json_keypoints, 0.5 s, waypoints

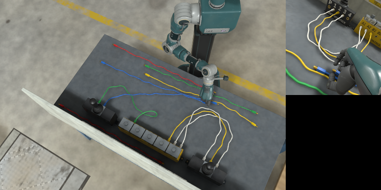R 389 15 33, 8 23 -97, 95 -32 1, 12, tips 17 28 106, 18 67 108, 7 43 74, -10 40 66, -21 39 59. Base. Camera 1052 -250 1760, -38 -9 -92, -3 100 -9
{"arm": {"points": [379.1, -12.6, 149.4, 373.9, 19.9, 32.9, 404.6, 9.5, 33.1], "thumb": [17.2, 27.6, 106.3], "index": [17.5, 66.9, 108.0], "middle": [6.7, 43.2, 74.4], "ring": [-9.6, 39.8, 66.3], "little": [-21.4, 39.4, 59.4]}, "base": [0.0, 0.0, 0.000]}

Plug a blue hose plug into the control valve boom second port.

{"arm": {"points": [378.5, -12.9, 140.2, 373.2, 20.2, 23.8, 404.7, 10.2, 24.2], "thumb": [16.6, 26.9, 106.2], "index": [17.4, 67.6, 107.8], "middle": [6.6, 43.1, 74.4], "little": [-21.2, 39.4, 59.5]}, "base": [0.0, -0.1, 0.000]}
